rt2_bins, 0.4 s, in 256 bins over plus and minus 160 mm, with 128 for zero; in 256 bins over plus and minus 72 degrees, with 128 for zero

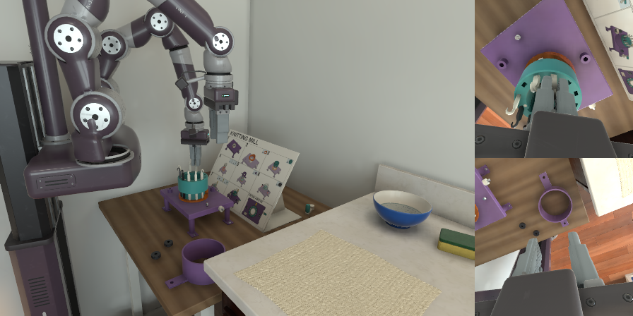R 330 -234 393, 0 0 -100, 1 -100 0, 36. L 359 125 202, 0 0 -100, 86 -50 0, 7. Base. Camera 84 -978 599, 35 88 -32, 93 -37 1

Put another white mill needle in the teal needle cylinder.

0 128 128 128 128 128 128 156 128 128 122 128 128 128 255 128 128 128
